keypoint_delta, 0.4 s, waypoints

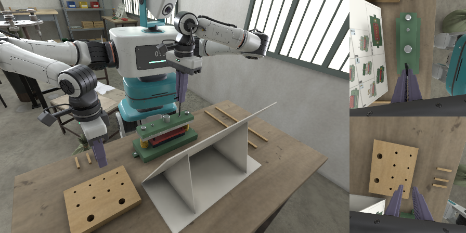R -211 431 371, -1 100 0, -59 0 81, 25. L 36 336 599, 0 100 0, -68 0 74, 4. Base. Camera 539, 2 58 82, 100 -4 0

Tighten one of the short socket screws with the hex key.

R500500500 L500501501505500498496500502 B500500500
